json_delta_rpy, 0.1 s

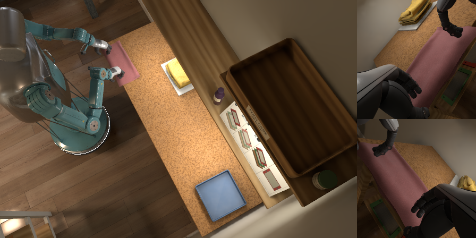R 415 -91 35, -10 -3 -99, 96 27 -11, 30, tips 15 24 124, 21 70 125, 4 70 125. L 416 105 35, -10 3 -99, -96 25 11, 31, tips 15 -24 124, 21 -70 125, 4 -70 125. Base. Camera 393 -973 1698, 14 27 -95, 89 -47 -1

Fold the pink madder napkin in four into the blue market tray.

{"right": {"position": {"x": 1.9, "y": 1.0, "z": 1.6}, "rotation": {"roll": 0.0, "pitch": 0.0, "yaw": 0.2}, "grip": 0.34, "middle": {"middle_x": 0.0, "middle_y": 0.9, "middle_z": 0.0}}, "left": {"position": {"x": -0.1, "y": -2.0, "z": 0.1}, "rotation": {"roll": -0.3, "pitch": -1.2, "yaw": 0.0}, "grip": 0.35, "thumb": {"thumb_x": 0.4, "thumb_y": 1.4, "thumb_z": 0.0}, "index": {"index_x": 0.0, "index_y": -1.3, "index_z": 0.0}}}
